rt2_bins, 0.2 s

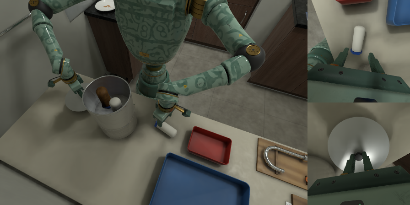R 470 -245 76, -1 0 -100, -46 -89 0, 23. L 460 243 124, 0 1 -100, 95 -31 0, 60. Base. Camera 767 314 773, -49 -20 -85, -38 92 0

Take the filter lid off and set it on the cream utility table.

0 128 128 109 128 128 128 255 127 127 122 127 128 135 115 128 128 128
